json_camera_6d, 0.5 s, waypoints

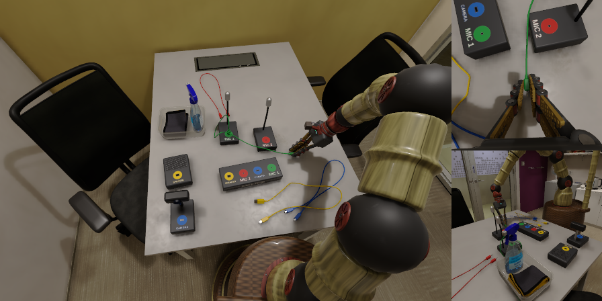R 316 5 969, -42 47 78, 4 -85 53, 12. Base. Head 3 58. Camera 857, 0 -53 -85
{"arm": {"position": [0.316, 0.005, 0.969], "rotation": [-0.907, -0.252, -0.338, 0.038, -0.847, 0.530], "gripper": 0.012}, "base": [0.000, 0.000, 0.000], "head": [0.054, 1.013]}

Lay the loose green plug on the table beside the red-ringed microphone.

{"arm": {"position": [0.313, 0.005, 0.970], "rotation": [-0.907, -0.249, -0.340, 0.034, -0.847, 0.530], "gripper": 0.034}, "base": [0.001, 0.000, 0.000], "head": [0.051, 1.013]}
